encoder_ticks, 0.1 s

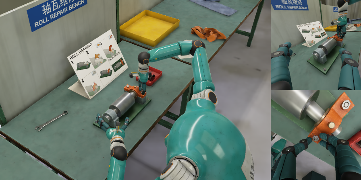R joints -21 117 50 111 -70 81 -82, 418 -377 113, 1 -1 -100, 46 -89 1, 19, tips 0 -19 146, 12 18 147, -12 18 147. L joints 56 50 -29 138 37 -37 104, 458 -25 195, 50 -87 -7, -85 -47 -23, 126, tips 0 75 145, 12 -74 147, -12 -74 147. Torso joints 391. Base. Camera 20 917 1258, 25 -72 -65, -94 -34 2
1804,3379,2612,3315,1248,2972,1110,19,0,-19,146,12,18,147,-12,18,147,2687,2616,1714,3619,2470,1629,3236,126,0,75,145,12,-74,147,-12,-74,147,391,0,0,2048

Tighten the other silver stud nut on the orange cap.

1809,3383,2605,3313,1252,2973,768,20,0,-18,145,12,17,146,-12,18,147,2687,2616,1714,3619,2471,1629,3236,126,0,75,145,12,-74,147,-12,-74,147,391,0,0,2048
